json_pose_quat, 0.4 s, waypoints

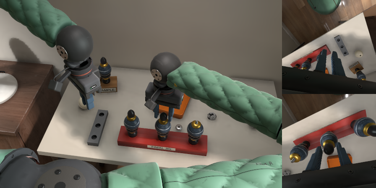R 554 -305 154, 0 0 -100, 5 100 0, 36. L 439 -105 282, 0 0 -100, 58 81 0, 14. Base. Camera -78 -430 913, 67 21 -71, 28 -96 -2
{"right": {"position": [0.554, -0.305, 0.154], "rotation": [0.001, -0.027, -1.000, 0.000], "gripper": 0.036}, "left": {"position": [0.439, -0.105, 0.282], "rotation": [0.002, 0.306, 0.952, 0.001], "gripper": 0.014}, "base": [0.000, 0.000, 0.000]}

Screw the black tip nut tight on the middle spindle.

{"right": {"rotation": [0.001, 0.409, -0.913, -0.001]}}
